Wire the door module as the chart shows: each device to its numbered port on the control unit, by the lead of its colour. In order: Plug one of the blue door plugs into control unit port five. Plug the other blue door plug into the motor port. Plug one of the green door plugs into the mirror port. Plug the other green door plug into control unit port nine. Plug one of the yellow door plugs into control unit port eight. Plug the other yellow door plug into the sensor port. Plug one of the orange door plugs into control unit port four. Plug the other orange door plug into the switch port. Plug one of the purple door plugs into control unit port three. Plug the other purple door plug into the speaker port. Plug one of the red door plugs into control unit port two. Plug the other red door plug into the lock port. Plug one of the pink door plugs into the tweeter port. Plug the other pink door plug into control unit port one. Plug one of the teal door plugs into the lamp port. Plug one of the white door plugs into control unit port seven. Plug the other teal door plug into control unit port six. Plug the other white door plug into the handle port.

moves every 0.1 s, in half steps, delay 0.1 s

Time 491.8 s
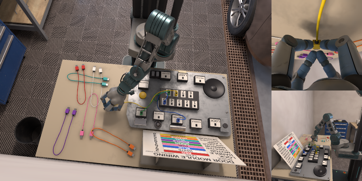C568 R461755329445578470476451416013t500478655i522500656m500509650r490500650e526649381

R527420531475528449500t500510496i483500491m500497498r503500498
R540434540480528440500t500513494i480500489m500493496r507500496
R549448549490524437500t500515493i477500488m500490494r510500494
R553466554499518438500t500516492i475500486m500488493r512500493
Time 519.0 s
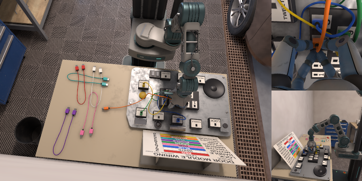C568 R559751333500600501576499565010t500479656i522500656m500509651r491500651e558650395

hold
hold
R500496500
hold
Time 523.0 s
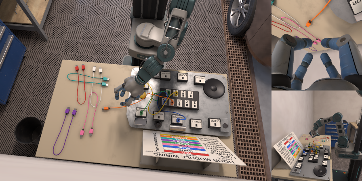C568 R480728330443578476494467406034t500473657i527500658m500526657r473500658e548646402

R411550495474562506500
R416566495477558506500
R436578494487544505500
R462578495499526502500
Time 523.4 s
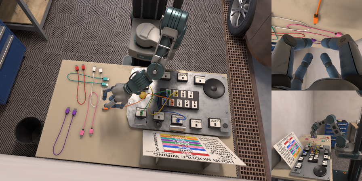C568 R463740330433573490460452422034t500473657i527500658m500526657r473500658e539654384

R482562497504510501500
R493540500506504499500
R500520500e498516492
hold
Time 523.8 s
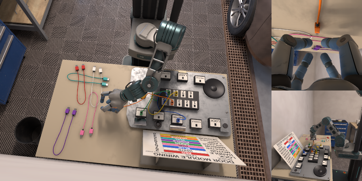C568 R460749330433574496455455423034t500473657i527500658m500526657r473500658e536659377

hold
hold
hold
R494512501497498498500
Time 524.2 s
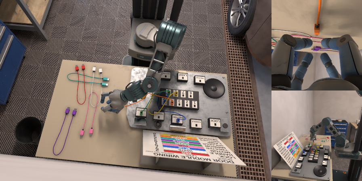C568 R460750330433574495455455423034t500473657i527500658m500526657r473500658e536660377

R489524502494500498500
R485532504491500499500
R492534502491500499500
R496532502
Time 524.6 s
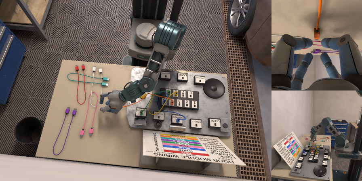C568 R458756330434574491455451425034t500473657i527500658m500526657r473500658e534662377

R500528500
R498520499
R501512498t500506500i493500500m500494500r506500500
R501508498t500503500i496500499m500497499r503500499
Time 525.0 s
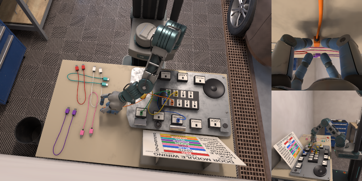C568 R458760330434574491455451426034t500473657i527500658m500526657r473500658e533664375

R503506499t500508497i487500495m500488495r513500495
R502504501t500505500i494500500m500495500r505500500
R503502502t500499501i502500501m500498501
Ri503500501m500500502r500500502
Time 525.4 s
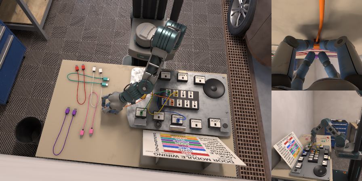C568 R459761330434574491455451425020t500479658i521500658m500518656r482500657e533664375

Rt500501499i498500499
Rt500510496i485500494m500490495r511500495
Rt500517492i475500487m500480488r521500487
Rt500520490i471500483m500475484r525500484
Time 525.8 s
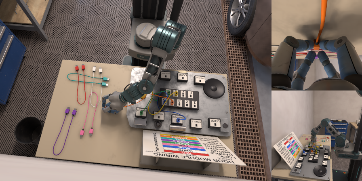C568 R459762330434574491455451425014t500480657i519500657m500513655r487500655e533664375

Rm500482488r518500487
Rt500518490r517500489
R500492500
R500478500496500502500
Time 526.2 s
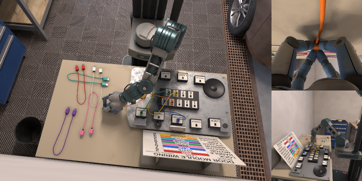C568 R459761330434574491455451425009t500481656i518500657m500509652r491500652e533664375

R502452501492500502500
R505420503487500501500
R509392504482500495500
R518376505479500488500
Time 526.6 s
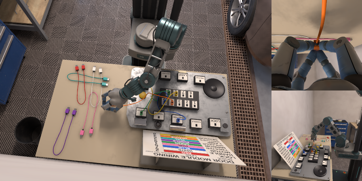C568 R459749330433573486455445429009t500481656i518500657m500509652r491500652e535659381

R533374508477496484500
R551378511476492481500
R567388515478484480500
R587404519479476481500
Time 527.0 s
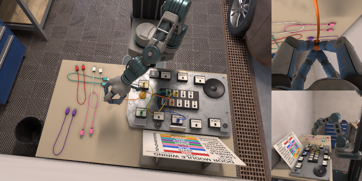C568 R468723332443576470452439437009t500481656i518500657m500509652r491500652e543646401

R603426523486472481500
R616446522496470481500
R619466521508466478500
R620484520519462476500
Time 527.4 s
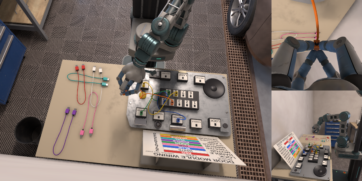C568 R494708336464581454458442431009t500481656i518500657m500509652r491500652e557642425

R614498521528458478500
R607506521534450482500
R587508519535440485500
R560510515531434487500
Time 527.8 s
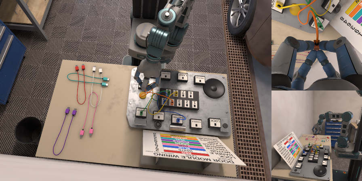C568 R515708340486592463476460411009t500481656i518500657m500509652r491500652e559642427

R544512511524430487500
R544516513519426486500
R554526520520430485500
R568538528527440485500
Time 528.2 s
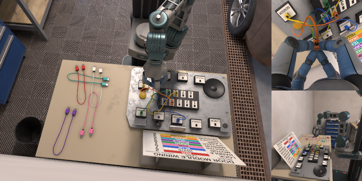C568 R526711344508597477520476405009t500481656i518500657m500509652r491500652e555642420

R571550534535452488500
R568560539540462491500e477514455
R554566538544468496500
R539564534547472503500
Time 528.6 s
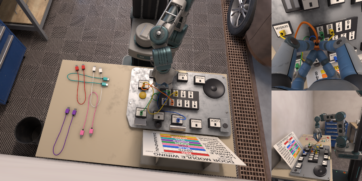C568 R540722352519598507549497413009t500481656i518500657m500509652r491500652e551643413

R526560530544476506500e505532443
R518558530540480508500
R517554529535484509500
R512544521526490511500
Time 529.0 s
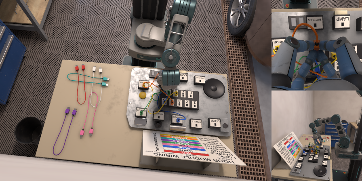C568 R545734359511591540562524426009t500481656i518500657m500509652r491500652e551650401

R507530515518494510500
R504516508
R502506504
Rt500517491i472500483
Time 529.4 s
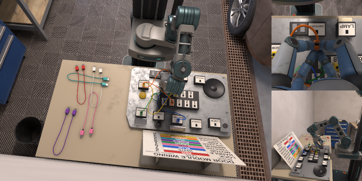C568 R547739362506587550564535431009t500481656i518500657m500509652r491500652e555654394

hold
hold
R499500509t500514492i475500485m500486491r514500491
R501500523500502500500t500513494i477500487m500488493r512500493
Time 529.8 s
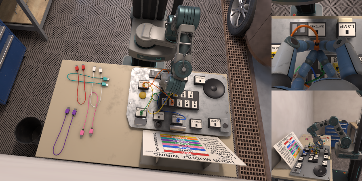C568 R547740362505587549564535431009t500481656i518500657m500509652r491500652e555654394

R502500536t500512494i478500487m500489493r511500493
R503502546501504498500i479500488m500490494r510500494
R503508546501504498500
R503516541501504498500t500511495i480500489m500491495r509500494
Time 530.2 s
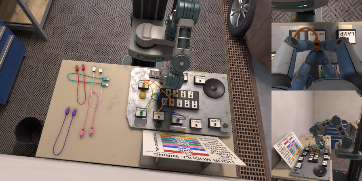C568 R547740370507587550562535430010t500481656i518500657m500510653r491500653e555652400

R503522527
R502526511500504500500r509500495
R499526502
R497522501i481500490
